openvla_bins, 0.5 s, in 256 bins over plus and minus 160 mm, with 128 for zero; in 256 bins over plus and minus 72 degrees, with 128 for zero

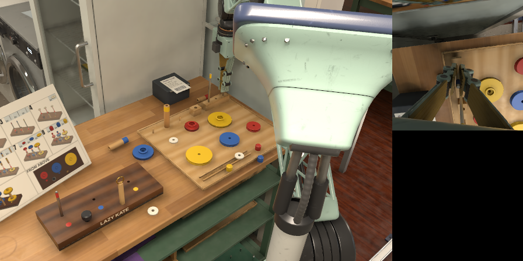R 115 -185 1748, -4 79 62, 42 57 -70, 7. Base. Camera 1012, 4 -79 -62

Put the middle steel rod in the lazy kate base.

129 111 115 128 128 128 0 128 128 128
